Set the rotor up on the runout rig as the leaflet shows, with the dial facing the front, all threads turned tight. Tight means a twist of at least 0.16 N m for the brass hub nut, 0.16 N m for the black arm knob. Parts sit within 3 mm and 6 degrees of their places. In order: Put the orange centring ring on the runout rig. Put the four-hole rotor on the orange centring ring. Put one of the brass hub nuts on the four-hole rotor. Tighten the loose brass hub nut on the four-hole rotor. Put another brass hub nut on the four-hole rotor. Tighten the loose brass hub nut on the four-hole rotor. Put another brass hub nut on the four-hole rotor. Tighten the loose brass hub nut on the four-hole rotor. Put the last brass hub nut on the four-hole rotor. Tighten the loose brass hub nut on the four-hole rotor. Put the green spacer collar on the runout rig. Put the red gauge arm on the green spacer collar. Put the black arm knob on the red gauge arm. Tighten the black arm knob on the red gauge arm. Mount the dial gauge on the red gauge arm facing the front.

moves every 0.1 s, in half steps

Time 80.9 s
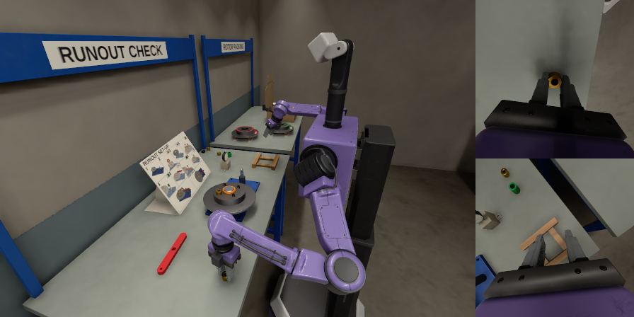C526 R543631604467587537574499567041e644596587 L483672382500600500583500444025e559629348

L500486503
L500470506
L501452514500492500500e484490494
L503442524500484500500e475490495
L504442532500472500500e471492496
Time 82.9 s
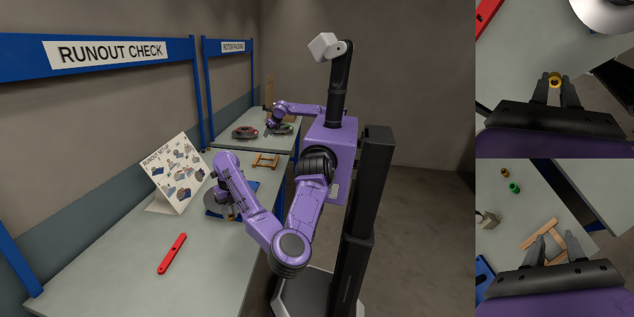C526 R543631604467587537574499567041e644596587 L487640420500600499588501547025e525611348

L506494561502458501500e452374506
L506496561503456500500e461330511
L506496563504454498500e465330528
L508498567504454498500e462372544
L508498570504456501500e460412553
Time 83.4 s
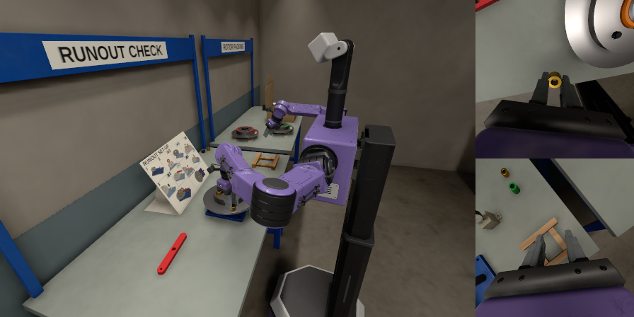C526 R543631604467587537574499567041e644596587 L489639433500600498566501575025e515577354

L508500567504458501500e461436554
L506500566504458501500
L508500565503458500500
L508500565503458500500
L508500565503458500500
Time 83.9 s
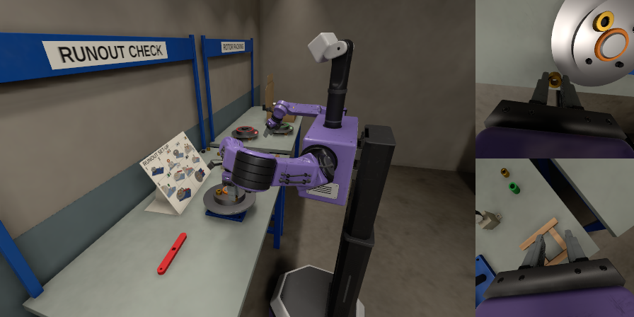C526 R543631604467587537574499567041e644596587 L490640448500600499538501593025e506564367

L508500565503458500500
L506500563503458500500
L508500565503458500500
L506500566503456500500
L508500565502456501500
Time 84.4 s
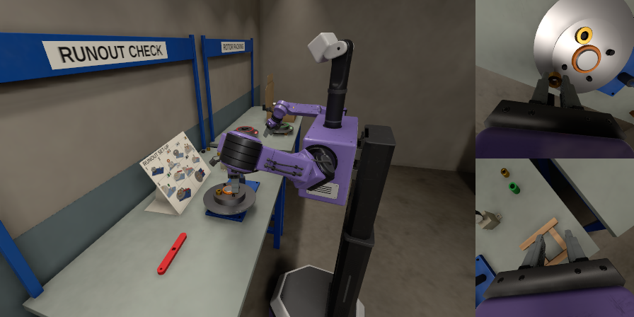C526 R543631604467587537574499567041e644596587 L492640463500600500504500600025e499559382

L508500565502458501500
L506502563502458501500
L506504563503458500500
L506504563503458500500
L507506562501458498500
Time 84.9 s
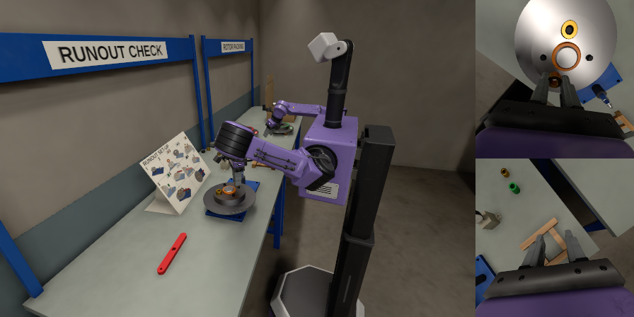C526 R543631604467587537574499567041e644596587 L494640477500600500470500595025e495557397

L507512551501464498500
L506514539500474500500
L503512521502486501500
hold
hold
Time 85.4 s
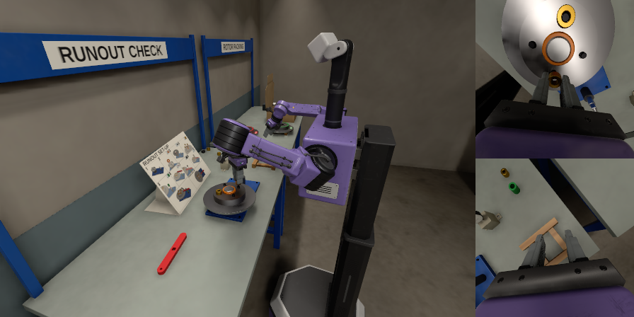C526 R543631604467587537574499567041e644596587 L494643484500600500456500590025e493558405

hold
hold
L500508497
L500518494498500499500
L500524494
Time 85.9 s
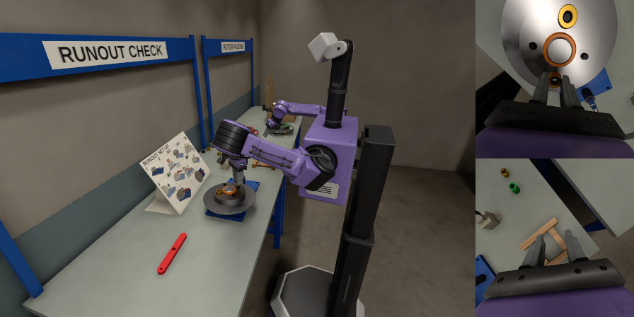C526 R543631604467587537574499567041e644596587 L494645483500600500456500590025e493558405

L500522497
L500514500500506500500
L500506500500520500500
L500502500500558500500
L500502500500596500500
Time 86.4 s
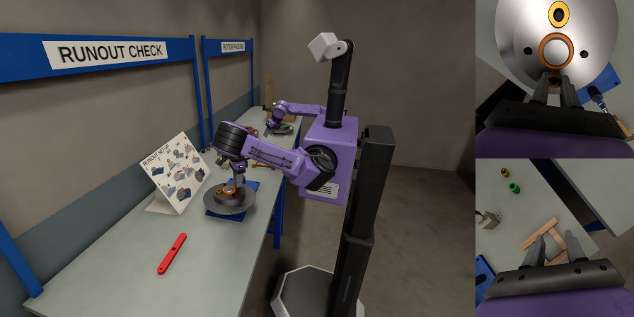C526 R543631604467587537574499567041e644596587 L494647483500600500476500597025e492559406

L501502498500620500500
L501502498500628500500
L501502498500630500500
L501502498500632500500
L501502498500632500500
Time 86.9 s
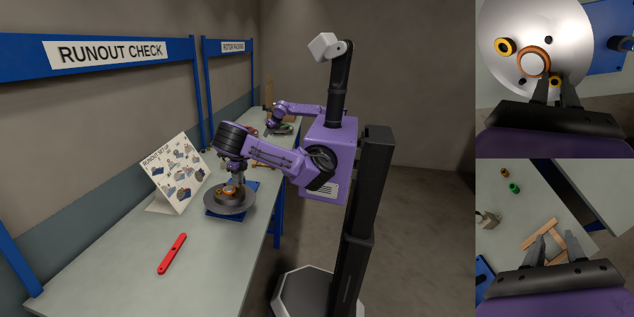C526 R543631604467587537574500567041e644596587 L494647483500600500570500572025e492559406

L503502497498632499500
L501502496498630499500
L501502496498630499500
L501502496500630500500
L501502496500632500500
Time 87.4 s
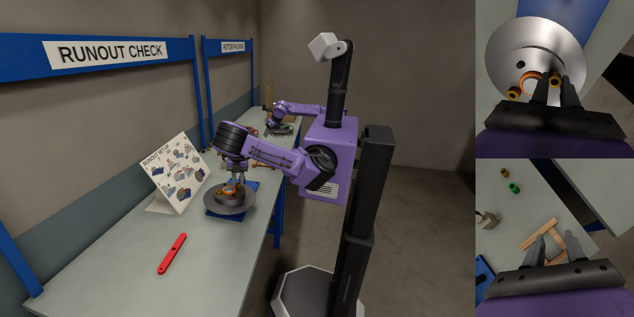C526 R543631604467587537574500567041e644596587 L495647484499600500597501477025e492559406

L498502496498632499500
L498502496498630499500
L498502496500630500500
L498502496500630500500
L497502497499632502500
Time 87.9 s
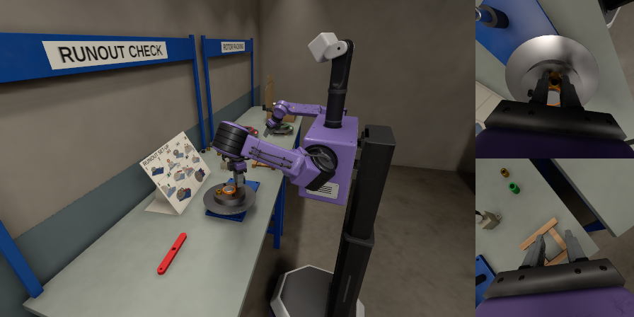C526 R543631604467587537574500567041e644596587 L495647483500600501530501405025e492560405

L497502497499632502500
L497502497499630502500
L497502497500630500500
L496502499500630500500
L496502499500624500500
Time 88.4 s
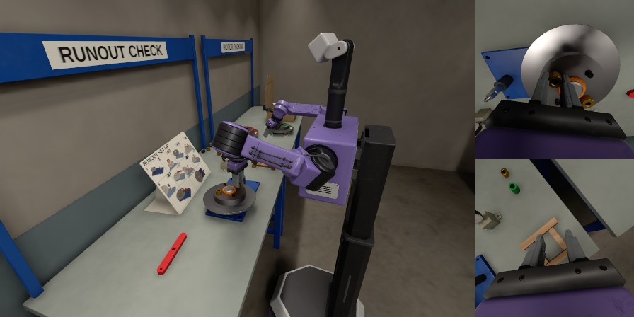C526 R543631604467587537574500567041e644596587 L495647483500600501433501425025e492560405

L497502500500586500500
hold
hold
hold
hold
L497502500500494500510
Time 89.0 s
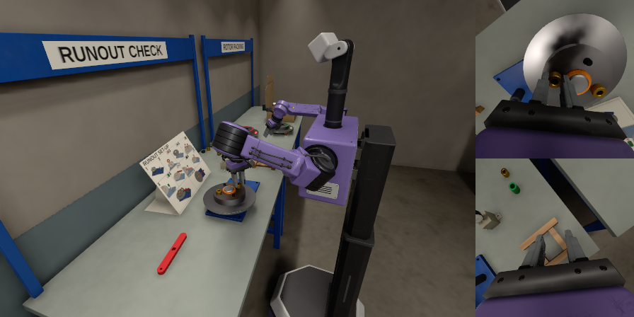C526 R543631604467587537574499567041e644596587 L495647483500600501416501446025e492560405

L497502500500478500508
L497500500500440500500e503494503
L500498500499402502500
L500498500499378502500
L501500498500372500500
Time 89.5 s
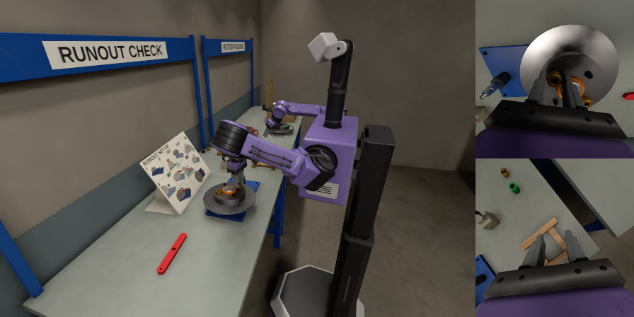C526 R543631604467587537574499567041e644596587 L494647483500600500455500411033e492559406

L500500500500370500500
L500500500500370500500
L500500500500370500500
L500500500502370501500
L500498500502370501500
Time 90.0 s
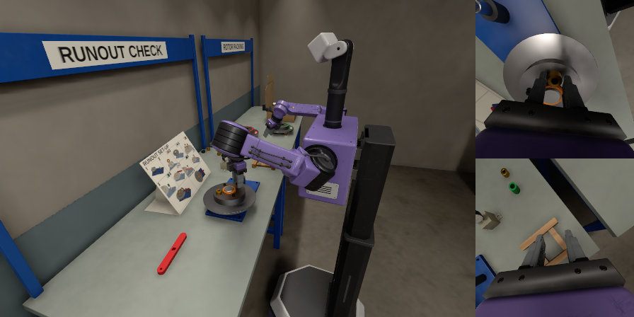C526 R543631604467587537574499567041e644596587 L494647483500600500554500416033e492559406

L500498500500370500500
L501500498500368500500
L501500498500368500500e503496503
L500500500500370500500
L500498500500370500500
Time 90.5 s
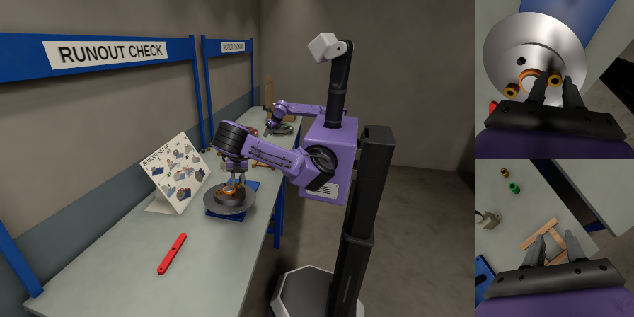C526 R543631604467587537574499567041e644596587 L494647483500600500600500504033e492559406

L500500500500370500500
L500500500500370500500
L500500500500370500500
L500500500499370502500
L500500500499368502500
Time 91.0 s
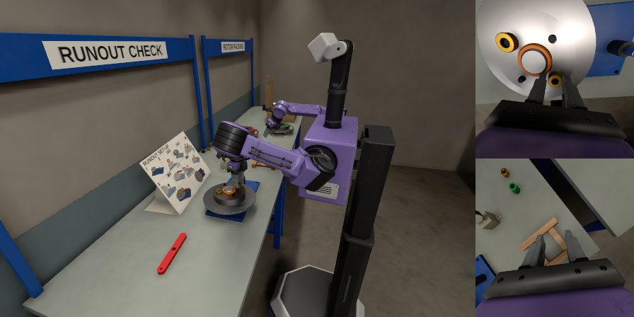C526 R543631604467587537574499567041e644596587 L494647483500600500547500588033e492559406

L500500500500368500500
L500498500500370500500
L501500498500370500500
L501500498500370500500
L500500500500370500500e502496501
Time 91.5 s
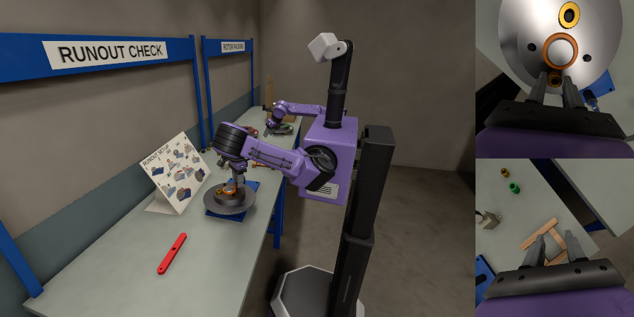C526 R543631604467587537574499567041e644596587 L495647483500600500447500585033e492560405

L500500500500370500500
L500500500500376500500
L500500500500416500500
L500500500500460500500
hold
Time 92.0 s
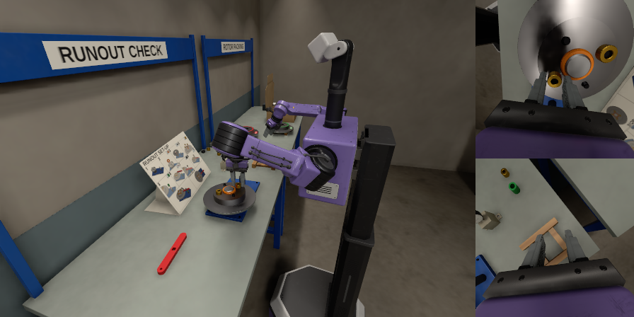C526 R543631604467587537574499567041e644596587 L494647483500600500403500523033e492560405

hold
hold
L500500500500508500484
L500500500500522500500
L500500500500560500500
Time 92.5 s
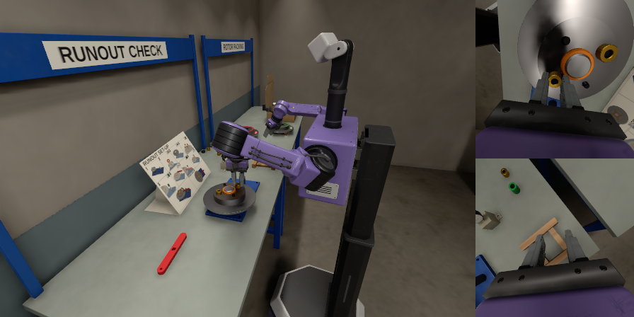C526 R543631604467587537574499567041e644596587 L495647483500600500404500527025e492560406

L500500500500598500500
L500500500500622500500
L500500500500630500500
L500500500500630500500
L500500500500630500500
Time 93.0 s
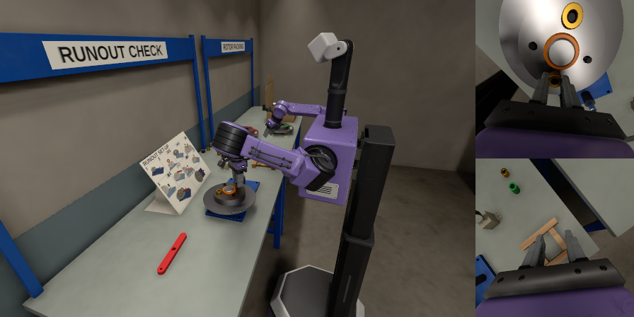C526 R543631604467587537574499567041e644596587 L494647483500600500461500592025e492560406

L501500498500630500500
L500500497500632500500
L500500497500632500500
L500500497500630500500
L500500497500630500500
